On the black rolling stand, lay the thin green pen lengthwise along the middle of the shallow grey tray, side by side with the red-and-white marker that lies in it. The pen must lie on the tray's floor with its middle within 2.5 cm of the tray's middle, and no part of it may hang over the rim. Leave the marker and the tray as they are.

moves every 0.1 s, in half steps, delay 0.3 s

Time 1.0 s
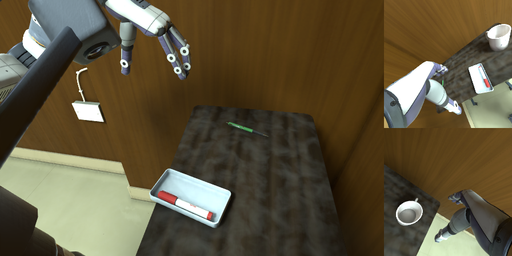C540 R503549249500600500598500478096t515488623i521606624m504606625r487607622l472604602e446517179 L478551356500600500402500522096t515512623i521394624m504394625r487393622l472396602e400558386

hold
Lm500502500
Li498500500m500519499r500511501l500502501
Li496500500m500544485r500542494l502524507
Li495500500m502555462r502563467l506554496
Lm502541456r503551448l507561468
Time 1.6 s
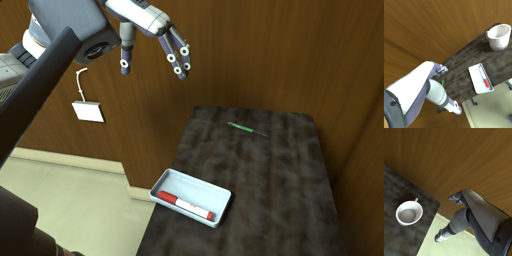C540 R503549249500600500598500478096t515488623i521606624m504606625r487607622l472604602e446517179 L478551356500600500402500522096t515512623i521394624m504395625r487393622l472396602e400558386

Li498500500m502517469r502523457l505538455
Ll501511465
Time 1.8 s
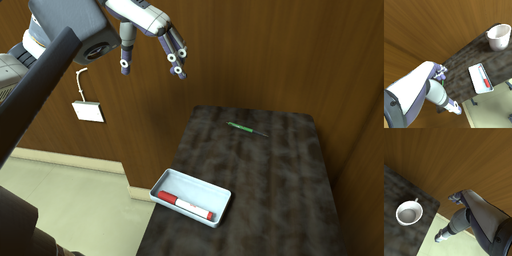C540 R503549249500600500598500478096t515488623i521606624m504606625r487607622l472604602e446517179 L478551356500600500402500522086t515512623i518395624m504428617r487423620l473411608e400558386

Lm500501494l500500486
Lm500500496r500500498l500498495
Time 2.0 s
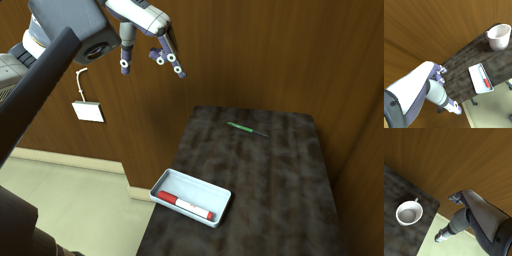C540 R503549249500600500598500478096t515488623i521606624m504606625r487607622l472604602e446517179 L478551356500600500402500522072t515512623i516396624m506455585r490460580l478459586e400558386

Lr500500498l500499497
Lr500500498e512514495
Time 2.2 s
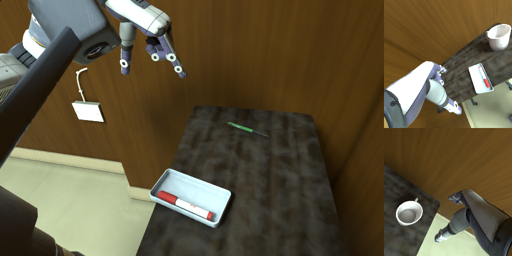C540 R503549249500600500598500478096t515488623i521606624m504606625r487607622l472604602e446517179 L478551356500600500402500522072t515512623i515395624m506456578r490461571l478462564e400558386

Lr500500498l501500499e521524491
Ll501500499e524524490
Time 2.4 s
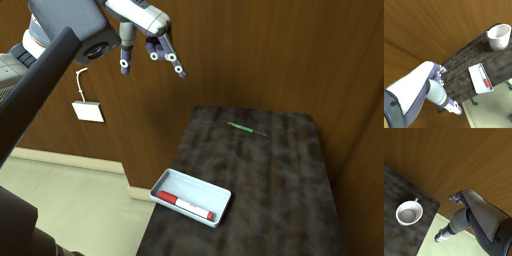C540 R503549249500600500598500478096t515488623i521606624m504606625r487607622l472604602e446517179 L478551356500600500402500522072t515512623i515394624m506456575r490461570l478461562e400558386

Le524520490
Lr500499499e525522488
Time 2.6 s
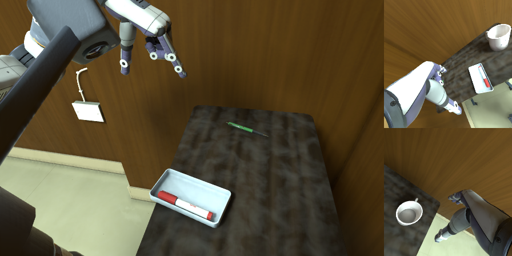C540 R503549249500600500598500478096t515488623i521606624m504606625r487607622l472604602e446517179 L478551355500600500402500522072t515512623i515394624m506456575r490461568l478461560e401559385

Le528524486
Lr500499499e529526484
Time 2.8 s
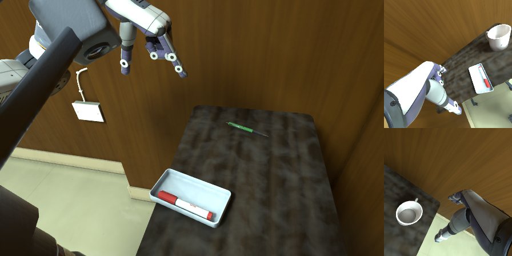C540 R504549249500600500598500478096t515488623i521606624m504606625r487607622l472604602e446517179 L478551356500600500402500522072t515512623i515394624m506456575r490461567l479461560e404562384

Le530526482
L504504502500498500500t500494502i500506502e526520485
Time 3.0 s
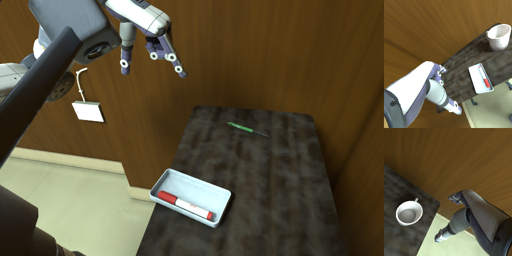C540 R503549249500600500598500478096t515488623i521606624m504606625r487607622l472604602e446517179 L478551356500600500402500522072t515512623i515394624m506456575r490460567l479461560e406564383

L519518510500488500500t500488501i500511501e508512493
L540534519500476500500i500512501
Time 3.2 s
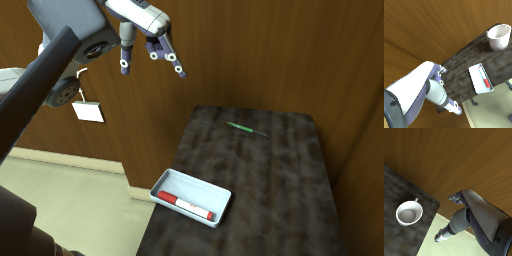C540 R503549249500600500598500478096t515488623i521606624m504606625r487607622l472604602e446517179 L478551356500600500402500522072t515512623i515394624m506456575r490460567l479461560e409567381

L555550528500470500500t500489499i500511496
L566562533500466500500t500491494i500512488
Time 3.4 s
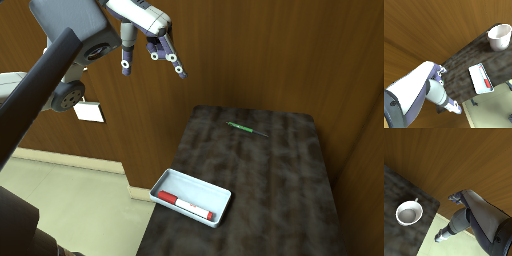C540 R503549249500600500598500478096t515488623i521606624m504606625r487607622l472604602e446517179 L479552356500600500402500521068t515509624i515398625m506456575r490460566l479461560e412570379

L572568535500466500500t500489488i500513483
L572568535501466498500t501489484i501511487
